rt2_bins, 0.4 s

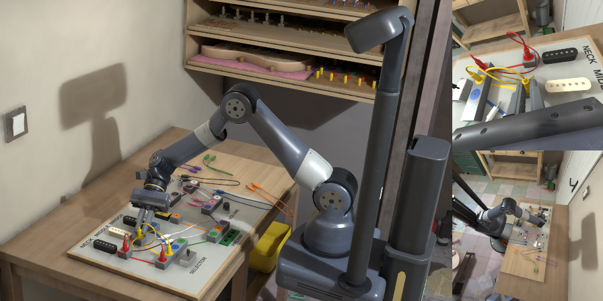R 556 236 57, -15 79 -59, 98 19 0, 11. Base. Camera -273 1505 1035, 37 -82 -43, -90 -43 5

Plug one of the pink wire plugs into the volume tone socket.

0 128 126 130 129 127 128 195 128 128 128
